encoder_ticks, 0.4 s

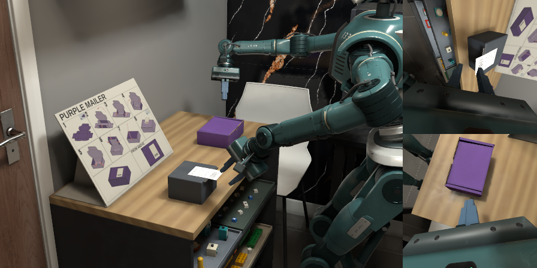R joints 72 31 -67 44 -78 90 -105, 584 -232 905, -13 52 -85, 92 39 9, 0. L joints 78 99 -111 123 -114 21 -80, 385 375 874, 60 -27 -75, 69 -30 66, 34. Torso joints 405. Base. Camera 50 1547 1489, 31 -87 -37, -94 -33 -1
2864,2403,1280,2548,1163,3073,854,0,2940,3169,780,3443,746,2283,1139,34,405,0,0,2048

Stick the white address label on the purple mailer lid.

2865,2401,1280,2545,1163,3073,852,0,2942,3145,771,3429,712,2277,1174,34,404,0,0,2048
